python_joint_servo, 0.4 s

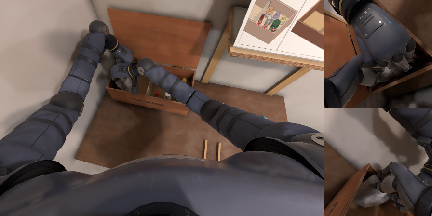R joints 36 0 -51 76 47 -45 -35, 538 173 125, 26 27 -93, 22 92 32, 0, tips 15 37 126, 24 51 126, 7 52 127, -10 43 56, -22 42 51. L joints 48 12 -30 62 47 -91 -86, 625 147 125, 25 27 -93, 22 92 32, 0, tips 14 -36 125, 25 -50 126, 7 -51 126, -10 -43 56, -22 -42 51. Torso joints 803. Base. Head -6 66. Camera 110 -6 691, 41 -4 -91, -10 -100 0
right.servo_j([0.623, 0.002, -0.893, 1.330, 0.814, -0.787, -0.609])
right.gripper.move(0.000)
right.move_thumb(0.015, 0.037, 0.126)
right.move_index(0.024, 0.051, 0.126)
right.move_middle(0.007, 0.052, 0.127)
right.move_ring(-0.010, 0.043, 0.056)
right.move_little(-0.022, 0.042, 0.051)
left.servo_j([0.833, 0.208, -0.525, 1.089, 0.828, -1.586, -1.506])
left.gripper.move(0.000)
left.move_thumb(0.014, -0.036, 0.125)
left.move_index(0.025, -0.050, 0.126)
left.move_middle(0.007, -0.051, 0.126)
left.move_ring(-0.010, -0.043, 0.056)
left.move_little(-0.022, -0.042, 0.051)
torso.move(0.803)
base.move(0.000, 0.000, 0.000)
head.move(-0.100, 1.149)

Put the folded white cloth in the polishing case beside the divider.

right.servo_j([0.610, 0.012, -0.906, 1.323, 0.765, -0.817, -0.573])
right.move_thumb(0.016, 0.054, 0.120)
right.move_index(0.022, 0.045, 0.123)
right.move_middle(0.006, 0.043, 0.122)
right.move_little(-0.021, 0.041, 0.051)
left.servo_j([0.806, 0.188, -0.503, 1.034, 0.870, -1.539, -1.559])
left.move_thumb(0.016, -0.050, 0.121)
left.move_index(0.022, -0.044, 0.123)
left.move_middle(0.006, -0.044, 0.123)
left.move_little(-0.021, -0.041, 0.051)
